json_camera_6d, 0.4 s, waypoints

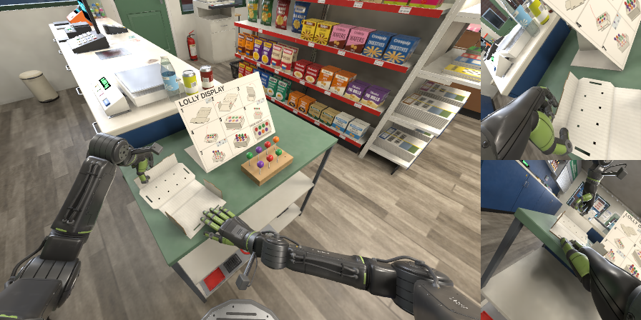R -55 267 648, -29 48 83, -74 -66 13, 30, tips 55 104 75, 27 143 97, 4 154 102, -18 144 98, -40 123 85. L -320 50 670, 0 76 65, 14 65 -75, 28, tips 16 -18 106, 16 -79 108, 6 -43 74, -10 -41 65, -22 -40 58. Base. Camera 1382, 0 -70 -72
{"right": {"position": [-0.055, 0.267, 0.648], "rotation": [-0.610, 0.572, -0.549, -0.737, -0.664, 0.127], "gripper": 0.030, "thumb": [0.055, 0.104, 0.075], "index": [0.027, 0.143, 0.097], "middle": [0.004, 0.154, 0.102], "ring": [-0.018, 0.144, 0.098], "little": [-0.040, 0.123, 0.085]}, "left": {"position": [-0.320, 0.050, 0.670], "rotation": [0.990, -0.088, 0.108, 0.139, 0.647, -0.750], "gripper": 0.028, "thumb": [0.016, -0.018, 0.106], "index": [0.016, -0.079, 0.108], "middle": [0.006, -0.043, 0.074], "ring": [-0.010, -0.041, 0.065], "little": [-0.022, -0.040, 0.058]}, "base": [0.000, 0.000, 0.000]}

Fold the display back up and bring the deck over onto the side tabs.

{"right": {"position": [-0.049, 0.290, 0.662], "rotation": [-0.626, 0.553, -0.550, -0.754, -0.610, 0.244], "gripper": 0.015, "thumb": [0.055, 0.104, 0.075], "index": [0.027, 0.132, 0.107], "middle": [0.007, 0.126, 0.123], "ring": [-0.017, 0.137, 0.106], "little": [-0.040, 0.123, 0.085]}, "left": {"position": [-0.310, 0.040, 0.638], "rotation": [0.985, 0.130, -0.113, -0.161, 0.457, -0.875], "gripper": 0.027, "thumb": [0.016, -0.017, 0.107], "index": [0.017, -0.074, 0.107], "middle": [0.006, -0.044, 0.074], "ring": [-0.010, -0.041, 0.065], "little": [-0.021, -0.040, 0.058]}, "base": [0.000, 0.000, 0.000]}
